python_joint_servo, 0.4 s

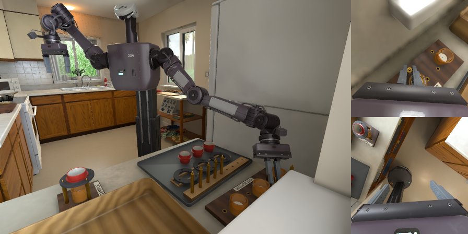R joints -9 139 37 122 -75 51 150, 374 -238 460, 0 0 -100, 0 -100 0, 110. L joints 30 39 64 34 -39 -56 -28, 486 739 93, 59 9 -81, 12 -99 -2, 12. Torso joints 818. Base. Camera 1059 557 452, -93 -27 -26, -27 96 -1
right.servo_j([-0.150, 2.429, 0.645, 2.128, -1.302, 0.890, 2.619])
right.gripper.move(0.110)
left.servo_j([0.515, 0.678, 1.117, 0.597, -0.672, -0.985, -0.492])
left.gripper.move(0.012)
torso.move(0.818)
base.move(0.000, 0.000, 0.000)

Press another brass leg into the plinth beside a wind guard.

right.servo_j([-0.158, 2.438, 0.651, 2.121, -1.299, 0.893, 2.623])
left.servo_j([0.531, 0.703, 1.096, 0.514, -0.630, -0.940, -0.537])
left.gripper.move(0.000)
